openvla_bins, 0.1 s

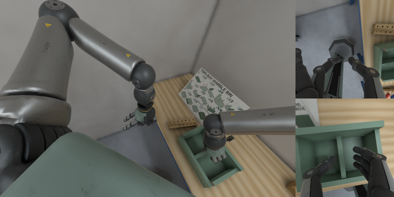R 353 286 596, 39 56 73, 31 66 -68, 45, tips 0 -33 144, 23 29 146, 0 30 146, -23 30 146. L -12 131 562, 0 64 77, 100 -6 6, 16, tips 0 18 145, 23 -103 129, 0 -16 147, -23 -102 129. Base. Camera 775, 0 -64 -77

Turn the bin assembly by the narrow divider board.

140 123 115 127 129 129 134 128 125 128 128 130 128 128 131 128 128 131 128 128 128 128 128 128 128 32 128 128 128 128 128 128 128 128 128 128 128 128 128 128 128
